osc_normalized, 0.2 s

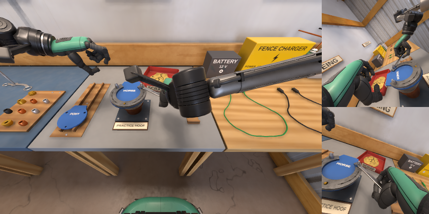R 462 -4 101, 22 28 -93, 96 -21 16, 0, tips 17 44 105, 19 53 109, 6 46 62, -10 44 55, -22 42 50. L 549 200 184, 17 -51 -84, -26 80 -54, 16, tips 17 -25 106, 17 -69 108, 6 -44 74, -10 -40 66, -22 -39 59. Base. Head 0 34. Camera 184 -2 371, 68 0 -73, 0 -100 0

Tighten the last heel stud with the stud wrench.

[-0.045, 0.041, 0.001, -0.011, 0.004, -0.185, 1.00, 0.000, 0.000, 0.000, 0.000, 0.000, 0.000, 0.000, 0.000, 0.000, 0.000, 0.000, 0.000, 0.000, 0.000, 0.000, 0.000, 0.000, 0.000, 0.000, 0.000, 0.000, 0.68, 0.000, 0.000, 0.000, 0.000, 0.000, 0.000, 0.000, 0.000, 0.000, 0.000, 0.000, 0.000, 0.000, 0.000, 0.000, 0.000, 0.000, 0.000, 0.000, 0.000]
